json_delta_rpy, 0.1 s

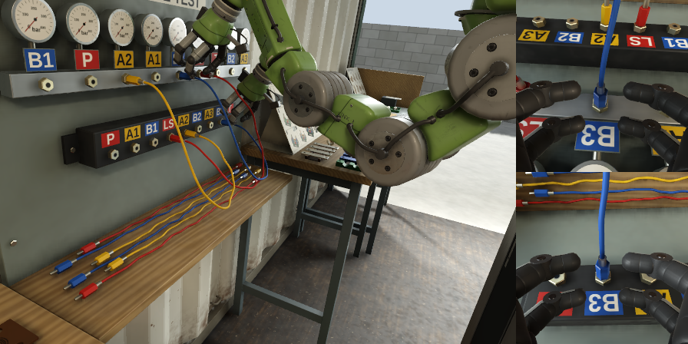R 656 -173 226, 53 0 -85, 0 100 0, 34, tips 19 -25 131, 18 25 131, -18 23 130, -18 -23 130. L 677 5 366, 53 -4 -85, 0 100 -5, 35, tips 18 25 131, 18 -26 130, -18 -23 131, -18 23 130. Base. Camera 175 708 452, 37 -86 -36, -90 -43 10

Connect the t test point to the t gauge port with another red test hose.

{"right": {"position": {"x": -18.4, "y": -2.0, "z": 4.6}, "rotation": {"roll": -0.1, "pitch": -0.6, "yaw": 0.1}, "grip": 0.26}, "left": {"position": {"x": -19.0, "y": 1.5, "z": 3.2}, "rotation": {"roll": -0.4, "pitch": -1.6, "yaw": 0.5}, "grip": 0.26}, "base": {"forward": -0.3, "left": 0.0, "turn_left": 0.0}}
